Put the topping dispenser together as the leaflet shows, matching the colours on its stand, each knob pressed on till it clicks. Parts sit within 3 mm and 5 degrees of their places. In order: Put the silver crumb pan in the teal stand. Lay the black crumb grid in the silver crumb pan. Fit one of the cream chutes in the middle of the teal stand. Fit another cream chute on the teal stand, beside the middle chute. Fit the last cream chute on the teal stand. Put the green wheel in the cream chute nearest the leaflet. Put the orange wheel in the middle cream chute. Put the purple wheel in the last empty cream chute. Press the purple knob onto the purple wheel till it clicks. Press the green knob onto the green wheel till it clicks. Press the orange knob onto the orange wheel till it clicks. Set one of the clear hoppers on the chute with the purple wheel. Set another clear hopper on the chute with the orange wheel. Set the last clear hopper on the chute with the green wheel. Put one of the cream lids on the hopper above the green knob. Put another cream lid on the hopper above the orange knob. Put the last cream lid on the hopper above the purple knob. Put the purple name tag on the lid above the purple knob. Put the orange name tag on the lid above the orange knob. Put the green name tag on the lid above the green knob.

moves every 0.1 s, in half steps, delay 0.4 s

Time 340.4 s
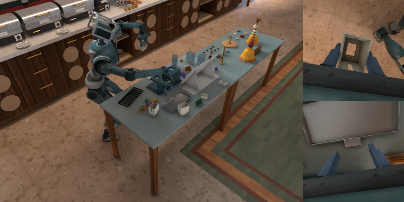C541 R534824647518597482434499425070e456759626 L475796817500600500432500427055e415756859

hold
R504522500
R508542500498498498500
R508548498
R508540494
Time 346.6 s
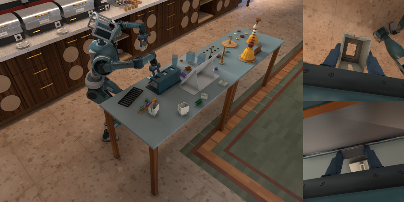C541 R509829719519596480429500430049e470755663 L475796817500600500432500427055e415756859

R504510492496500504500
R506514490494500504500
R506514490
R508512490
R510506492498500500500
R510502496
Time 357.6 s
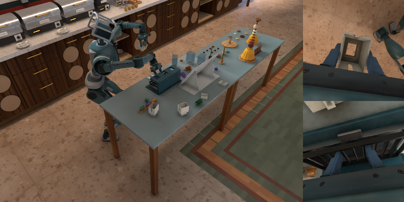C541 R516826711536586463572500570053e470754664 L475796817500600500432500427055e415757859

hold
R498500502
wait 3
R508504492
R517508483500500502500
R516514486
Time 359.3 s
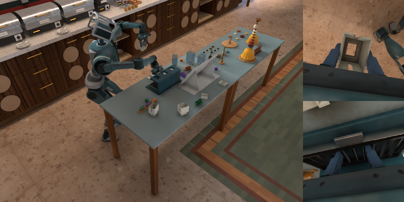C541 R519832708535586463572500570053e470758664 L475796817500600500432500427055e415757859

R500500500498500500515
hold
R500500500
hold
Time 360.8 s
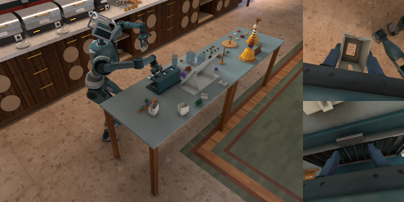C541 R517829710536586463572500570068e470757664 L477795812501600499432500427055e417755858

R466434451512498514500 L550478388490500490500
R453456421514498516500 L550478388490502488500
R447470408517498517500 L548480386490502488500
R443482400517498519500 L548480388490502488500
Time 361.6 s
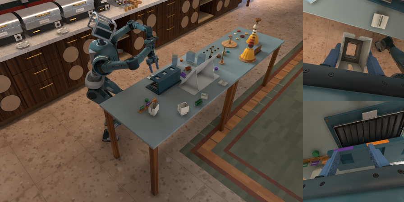C541 R502798697519596481569501572068e461743642 L499786765513598487430500428055e447745834

R443500400510500514500 L550484388490500488500e529494407
R451500413508498512500 L551486390490502488500e525498403
R464500435 L551488390492502490500e519502395
R479500461502500504500 L551496392492500492500e514508387
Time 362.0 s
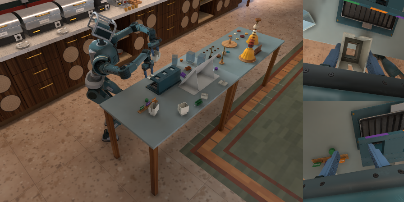C541 R489796675507600494568500573068e446747618 L510782740520596479429500429055e457743816

R491502482 L549504396494500492500e504514386
L539514417496500494500e499518400
L526526447498500496500e498520434
L515524476498500496500
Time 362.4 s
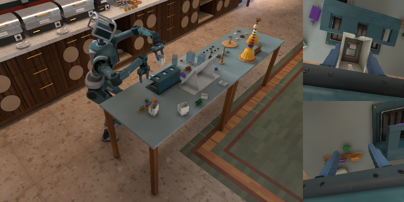C541 R480796659501600500567500574068e430753605 L520780716526593473429500430055e463742794

L508512494
hold
hold
hold
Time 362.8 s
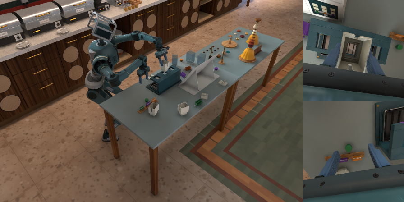C541 R479796657500600500568500574068e428754603 L527784700529591470429500430055e463746773

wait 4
L500510500502502500500
L500520500502502502500
L500526500
L500524500
L500528500
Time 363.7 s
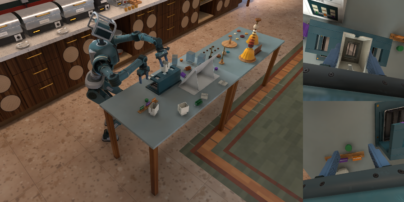C541 R479796657500600500568501574068e428754603 L528784700530591470429500430055e463747772

L500532500
L500530502
L500524502
L500516500
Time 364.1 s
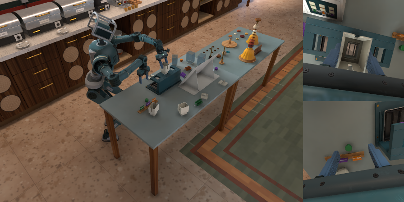C541 R479796657500600500568501574068e428754603 L528789700529591470428500431055e464750772

L500510500
hold
hold
R511500472500510500510 L500502500500500500514
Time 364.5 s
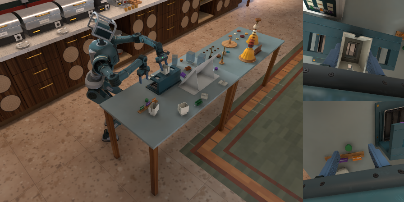C541 R479796657500600500568500574068e428754603 L528796700529591470428500430055e465753774

R520500441500522500500
R525500419500540500500
R531500407500554500500
R531502407498562500500
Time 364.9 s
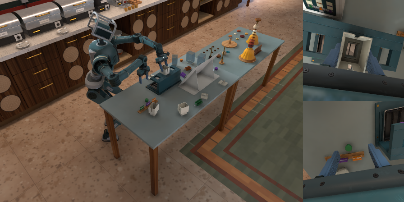C541 R479796657500600500568500574068e428754603 L528797700529591471428500431055e465753774

R529504411498566498500 L500496500
R529506415498568498500 L494480506
R529508415500568498500 L488462512
R527510417500568500500 L483450519e497464524
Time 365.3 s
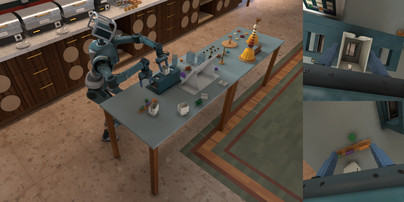C541 R485796641499600500585500552078e423756601 L528797700529591471428500430069e465754774

R529514413500566500500 L477446527
R529524413498560498500 L466456553502500502500
R529534417498552498500 L455470583506500506500
R520542441498534500500 L447486606508500508500
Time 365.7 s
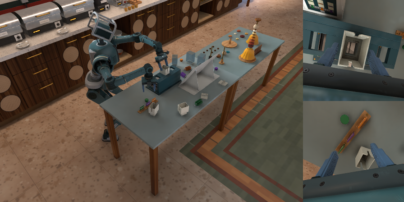C541 R492797622500600500600500504078e421758600 L527793701529591470428500431069e465751776

R511546470498516500500e504502502 L444500614508498510500e480486613
R506530490498506498500 L442508618508498512500e473490607
L442512618510498512500e467498601
L442516618512498514500e465506593
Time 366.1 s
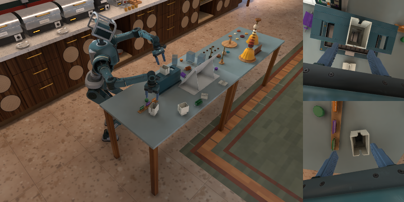C541 R498802604500600500591500459078e423759601 L519783712528592472428501430069e464744790

L444518618514498514500e461508587
L444518618514498514500e455506583
L444520618512498516500e448508580
L444520616512498516500
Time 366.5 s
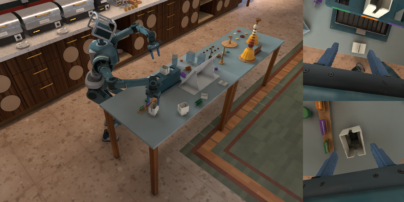C541 R500809600500600500588500452078e424760601 L507784737522595478429500429069e458743813

L444520618512498514500
R500500500 L446520618512500512500
L446522616512500512500
L448522614510498510500e424520560
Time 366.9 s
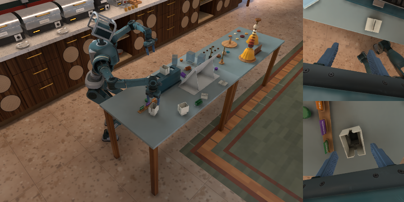C541 R500808600500600499588499452078e424760601 L495788762513598488430500428069e448744832

L451522608508498508500
L461516583
L472512559504500504500
L487506530
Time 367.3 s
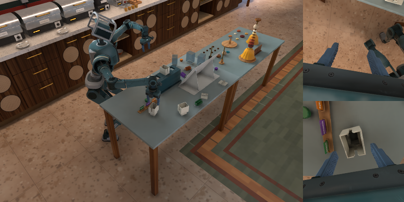C541 R500809600500600499588499452078e424760601 L482792787505600496431500428069e434749847

hold
hold
L500500500
R500502500
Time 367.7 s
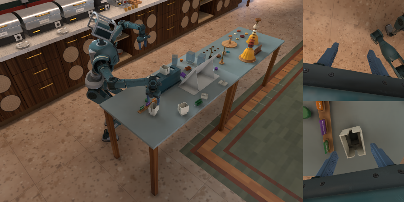C541 R500809600500600499588499452078e424760601 L474796806501600500432501427069e420754857

R502518502502498500500
R502538502
R502550500
R500554500500498500500
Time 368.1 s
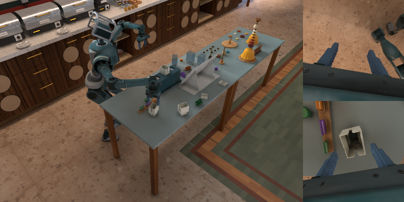C541 R500809600500600499588499452078e424760601 L473796807500600501432501427069e419754857

R500548500
R500536500
R500520500
hold
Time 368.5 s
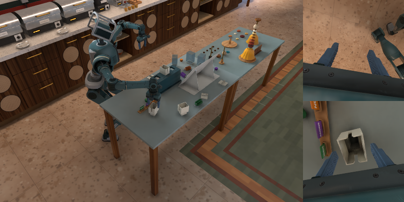C541 R500817600500600500588500453078e424761601 L473796807500600501432501427069e419754857

hold
hold
R500500500500500500473
hold
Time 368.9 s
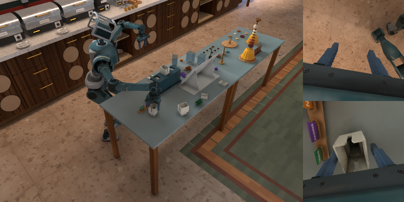C541 R500824600500600500589500454078e424763601 L473796807500600501432501427069e419754857

hold
hold
hold
hold
R500484502500500500495
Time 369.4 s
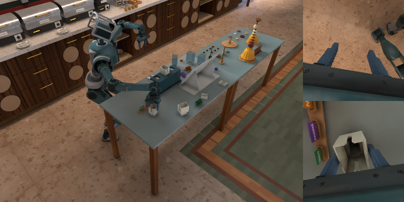C541 R500824600500600500589500454061e424763601 L473796807500600501432501427069e419754857

R500456508500496500500
R503430530500488500500
R508418562500476500500
R511420588500466502500
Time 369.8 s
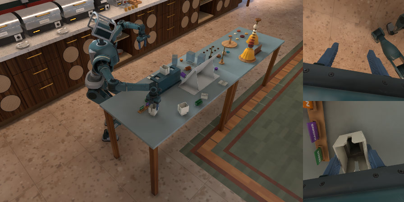C541 R500823600500600500589500454056e424763601 L473796807500600501432501427069e419754857

R511430600500458502500e529470517
R511440604500454500500e533468521
R511446604500450500500
R513452604502446500500
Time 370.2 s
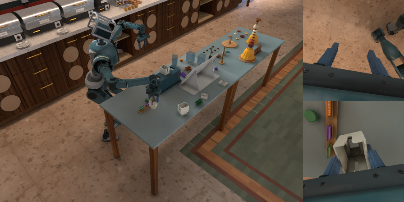C541 R501808609500600500594500465056e425761601 L473796807500600501432501427069e419754857

R513454604502446502500
R511456606500446502500
R511456608500446500500
R511460610502448500500
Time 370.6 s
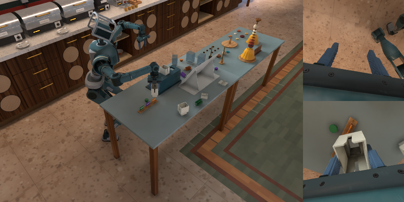C541 R503796632500600500600500501056e432754606 L473796807500600501432501427069e419755857

R514462612502452500500e548470557
R514474614502458500500e548470563
R514486612500464500500
R509506592500474500500
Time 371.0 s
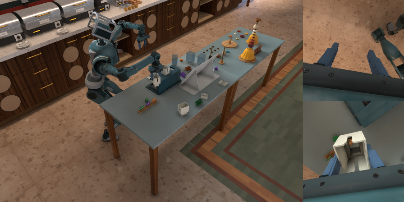C541 R505786655499600500591501541056e442749614 L473796807500600501432501427069e419754857

R506528556502486500500
R503532522502494500500
R500518506
hold
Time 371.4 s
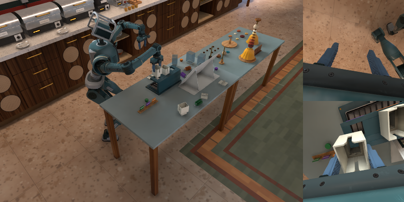C541 R508781679499600500575501566056e453744628 L473796807500600501432501427069e419754857

R500500498500500500500
hold
hold
hold
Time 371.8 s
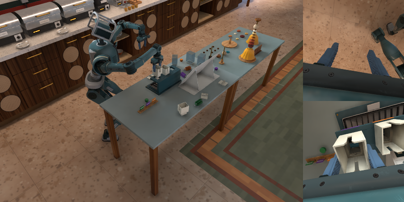C541 R508786684499600500572500570056e456745631 L473796807500600501432501427069e419754857

R500506500498498498500
R498514500498498496500
R498520500
R500522500
R500526500
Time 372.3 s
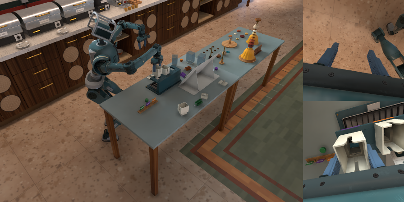C541 R508786684499600500572500570056e456745631 L473796807500600501432501427069e419754857

R500530500
R500530500
R500526500
R500518500
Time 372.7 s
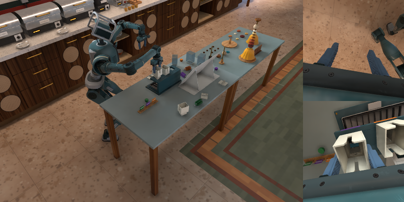C541 R508790684501600499571500570056e456747630 L473796807500600501432501427069e419754857

R500510500
R500504500
hold
hold
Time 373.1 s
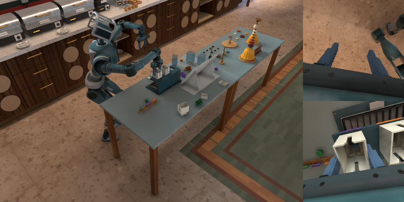C541 R508796684501600500571500570056e456750629 L473796807500600501432501427069e419754857

R500500500500500500537
hold
hold
hold
hold
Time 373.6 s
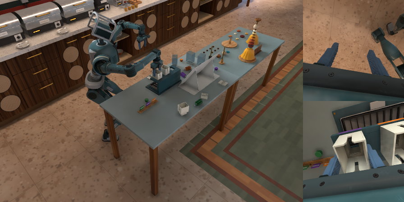C541 R508798684501600500571500570056e456750629 L473796807500600501432501427069e419754857

hold
hold
hold
hold
